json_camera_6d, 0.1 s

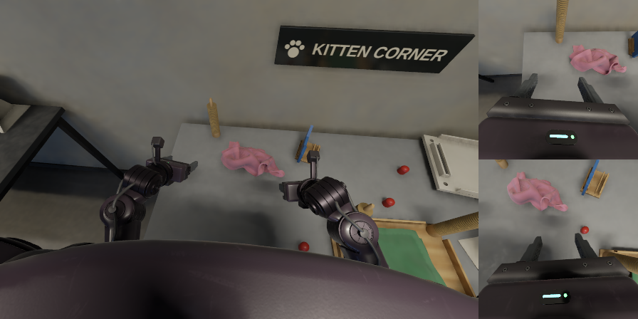R 171 84 608, -4 3 100, 100 -7 4, 66. L -194 8 662, 17 -21 96, 97 20 -12, 82. Base. Camera 801, 0 -52 -85
{"right": {"position": [0.171, 0.084, 0.608], "rotation": [-0.066, -0.997, 0.029, 0.997, -0.065, 0.037], "gripper": 0.066}, "left": {"position": [-0.194, 0.008, 0.662], "rotation": [0.166, -0.956, -0.241, 0.972, 0.200, -0.124], "gripper": 0.082}, "base": [0.000, 0.000, 0.000]}

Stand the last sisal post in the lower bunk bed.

{"right": {"position": [0.171, 0.084, 0.609], "rotation": [-0.066, -0.997, 0.029, 0.997, -0.065, 0.037], "gripper": 0.066}, "left": {"position": [-0.193, 0.004, 0.665], "rotation": [0.166, -0.956, -0.241, 0.972, 0.200, -0.124], "gripper": 0.082}, "base": [0.000, 0.000, 0.000]}
